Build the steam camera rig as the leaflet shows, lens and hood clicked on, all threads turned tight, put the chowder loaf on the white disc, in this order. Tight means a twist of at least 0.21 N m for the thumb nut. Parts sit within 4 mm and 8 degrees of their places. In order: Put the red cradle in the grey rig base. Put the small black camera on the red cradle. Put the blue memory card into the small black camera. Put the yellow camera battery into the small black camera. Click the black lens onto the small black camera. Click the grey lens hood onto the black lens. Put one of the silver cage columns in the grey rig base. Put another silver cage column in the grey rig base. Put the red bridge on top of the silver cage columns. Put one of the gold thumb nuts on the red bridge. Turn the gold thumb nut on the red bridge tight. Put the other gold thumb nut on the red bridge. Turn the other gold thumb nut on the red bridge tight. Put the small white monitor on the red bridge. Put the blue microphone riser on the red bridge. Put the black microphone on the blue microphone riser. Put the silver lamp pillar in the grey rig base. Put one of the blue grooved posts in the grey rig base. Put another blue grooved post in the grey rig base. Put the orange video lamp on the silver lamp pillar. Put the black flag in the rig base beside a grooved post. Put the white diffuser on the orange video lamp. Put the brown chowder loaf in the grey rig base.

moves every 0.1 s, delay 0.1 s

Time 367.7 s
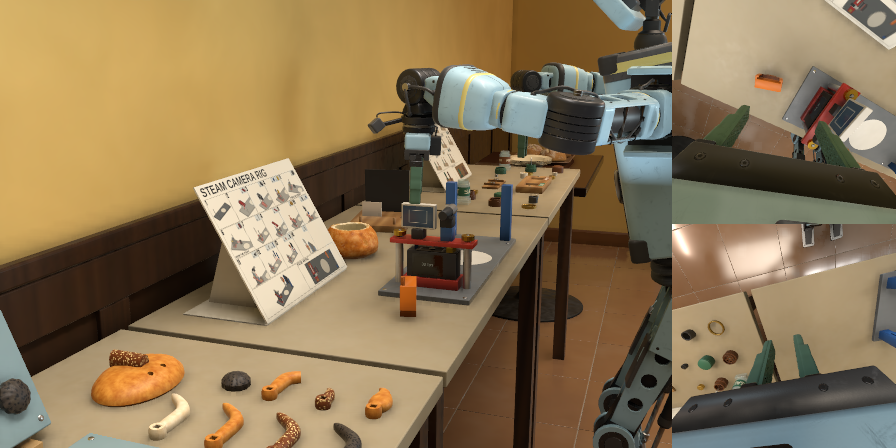C513 R637590830500600500463500407028e713538845 L538581630498600502511499599092e601540585

L493550487
L498553496
L500546500
L501537501
L501525501
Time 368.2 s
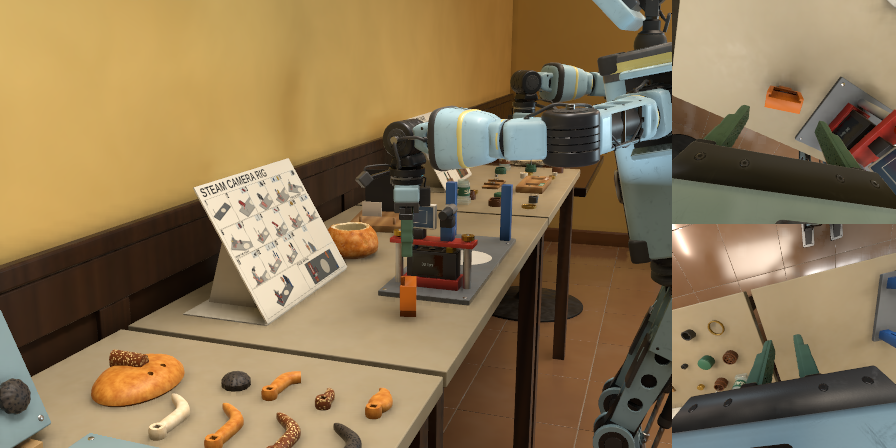C513 R637590830500600500463500407028e713538845 L534608622501600500509500600092e601547585

L500515500
L500506500
hold
hold
hold
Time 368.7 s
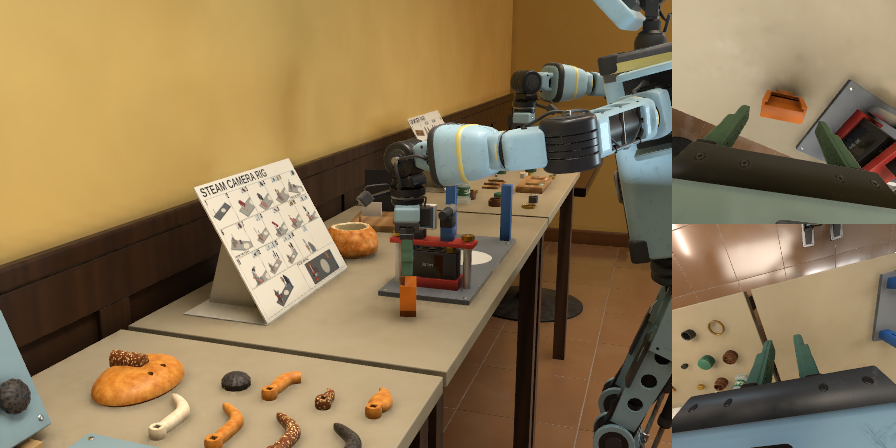C513 R637590830500600500463500407028e713538845 L535613623501600500509500600092e601548585

hold
L500505500
L500510500e501499500
L501515499e500500501
L500518500501499501500
L501522500
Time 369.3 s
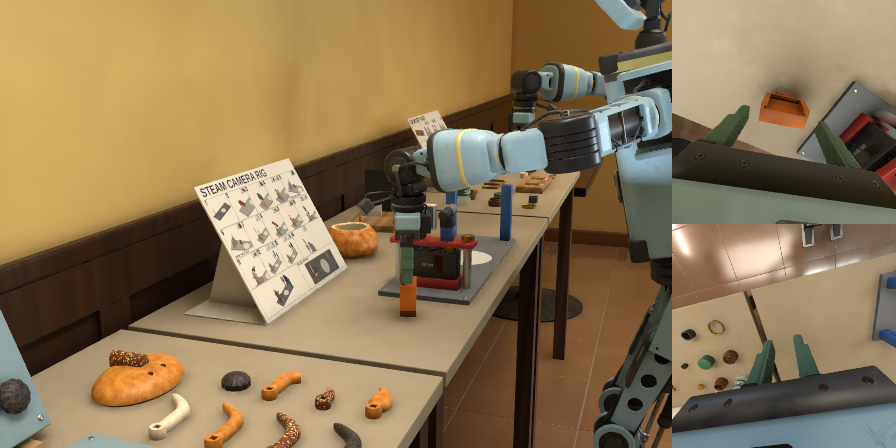C513 R637590830500600500463500407028e713538845 L535620622500600500509500600092e601549585

L501520500500500500500
L500516500
L500511500
L500506500
hold
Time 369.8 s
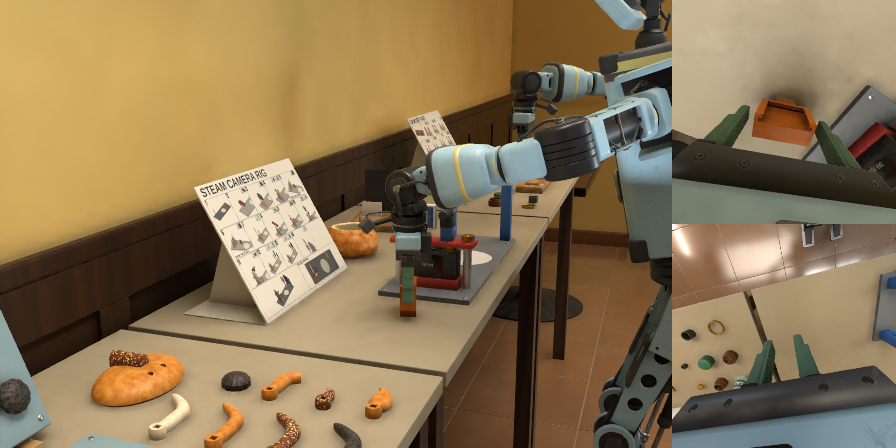C513 R637590830500600500463500407028e713538845 L535627622500600500508500600092e600552587

L500500500
L500500500500500500460
L500500500500500500460
L500500500500500500460
L500500500500500500460
L500500500500500500490
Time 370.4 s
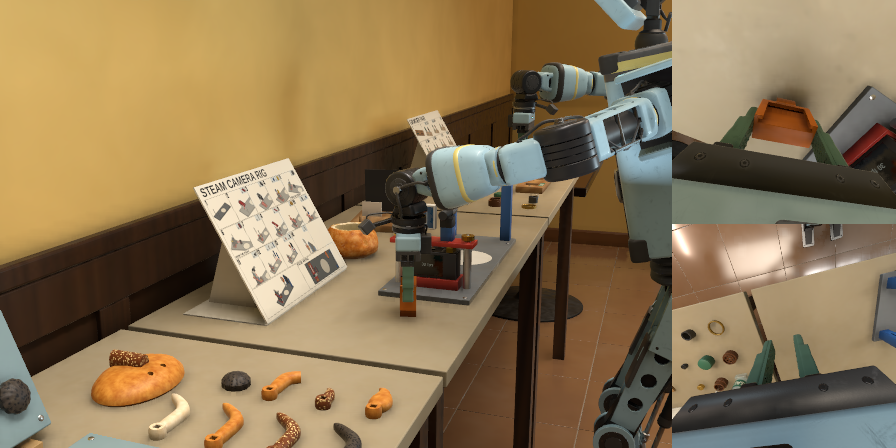C513 R637590830500600500463500407028e713538845 L535627622500600500508500600069e600552587

L500500500500500500490
L500500500500500500490
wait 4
L500494500
L500488500
L500477500
L500467500
L500455500
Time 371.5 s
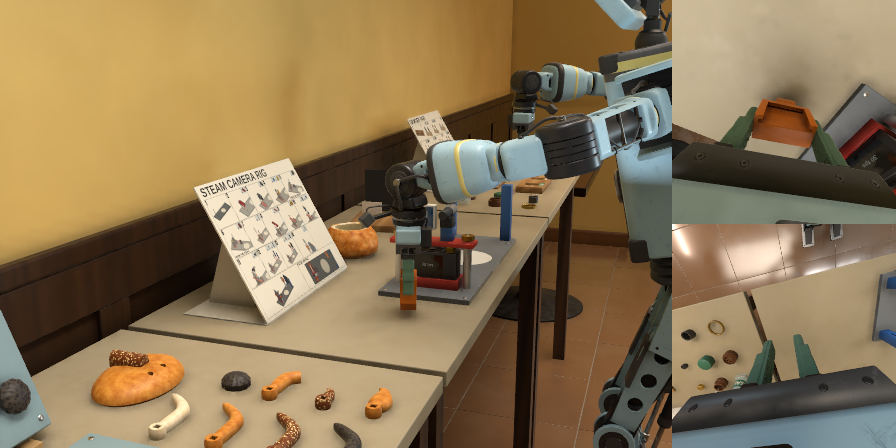C513 R637590830500600500463500407028e713538845 L535622622500600500509500600069e601550586

L500447500
L499442500
L500440500e499484500
L500440502e497483502
L501441505500499500500
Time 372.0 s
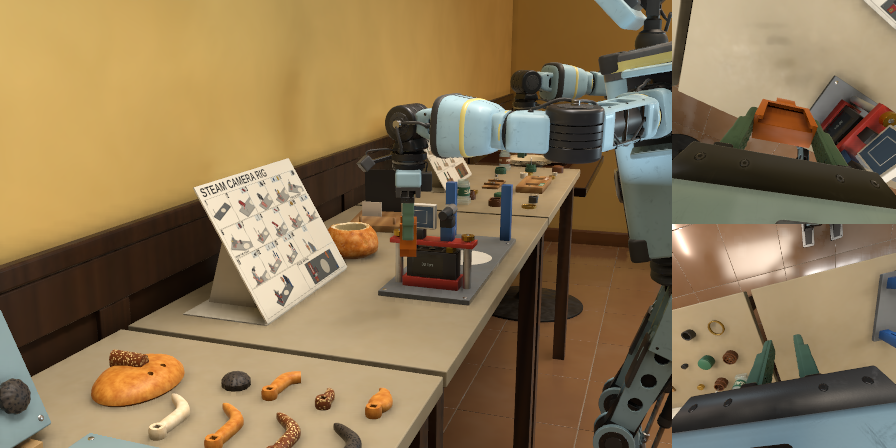C513 R637590830500600500463500407028e713538845 L535593622500600500508500600069e602543584

L504449517499495500500
L508458530500491500500
L512477545500488499500
L515491554500486499500
L516500557500485500500e483497522
